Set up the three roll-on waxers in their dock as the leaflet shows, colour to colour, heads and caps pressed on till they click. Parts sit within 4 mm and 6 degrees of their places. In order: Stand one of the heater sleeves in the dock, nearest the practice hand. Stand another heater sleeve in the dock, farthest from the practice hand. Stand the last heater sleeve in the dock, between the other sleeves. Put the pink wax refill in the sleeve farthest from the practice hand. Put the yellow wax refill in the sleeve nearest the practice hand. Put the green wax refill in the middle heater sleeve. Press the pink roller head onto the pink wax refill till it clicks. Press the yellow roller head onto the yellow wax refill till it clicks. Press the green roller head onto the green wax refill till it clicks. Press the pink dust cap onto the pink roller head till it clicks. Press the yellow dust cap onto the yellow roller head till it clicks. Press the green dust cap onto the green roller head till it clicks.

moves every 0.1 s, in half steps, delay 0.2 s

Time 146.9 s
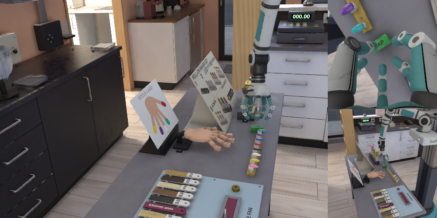C523 R593665594494596473519528594038t500473647i539487646m516522647r484522647l461487647e613507586

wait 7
R501516487
R500532476503498500500
R500542476
R499540481
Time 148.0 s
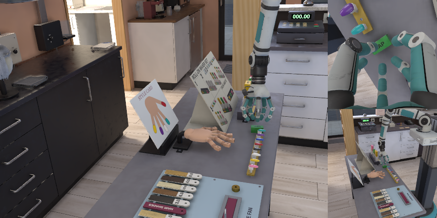C523 R593669591495596473519527594037t500473647i539487646m516522646r484522647l461487647e612510586

R500530490
R500518497
hold
hold
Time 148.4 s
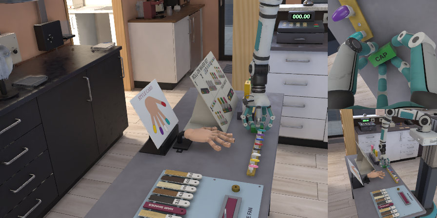C523 R593676589495596474519527595037t500473647i539487646m516522646r484522647l461487647e610516586

hold
Rt500503500i497501500m498497500r502497500l504501500
Rt500505500i496502500m497496500r503496500l505502500
Rt500505500r503496500l505502500
R502500499t500505500i496501500m497496500r503496500l505502500
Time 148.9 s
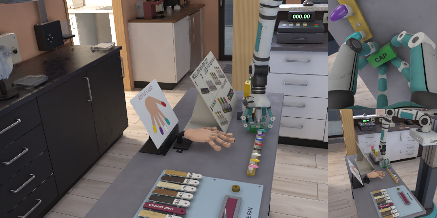C523 R593676589495596474519527595033t500476647i537488646m514520647r486520647l464488647e610516586

Rt500505500i496501500m497496500r503496500l505501500
Rt500500499i496501500m500499500r500499500l505501500
Rt500500499i501500500l506502499
Rt500507497i493502498m495493496r505493496l508502497
